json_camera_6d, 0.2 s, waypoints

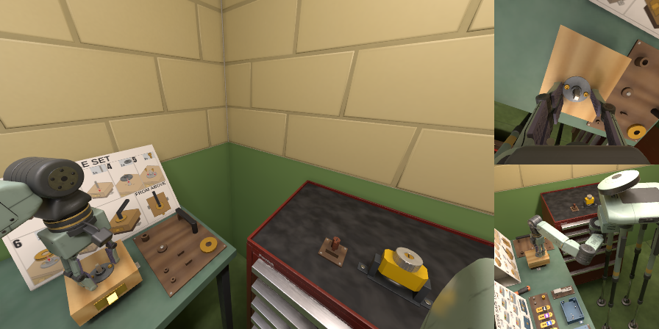R -346 245 388, 0 91 42, 30 -40 87, 48. Base. Camera 475, 0 -91 -42
{"arm": {"position": [-0.346, 0.245, 0.388], "rotation": [-0.953, -0.130, 0.274, 0.303, -0.399, 0.865], "gripper": 0.048}, "base": [0.000, 0.000, 0.000]}

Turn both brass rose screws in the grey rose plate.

{"arm": {"position": [-0.346, 0.244, 0.390], "rotation": [-1.000, 0.000, -0.004, -0.003, -0.419, 0.908], "gripper": 0.030}, "base": [0.000, 0.000, 0.000]}
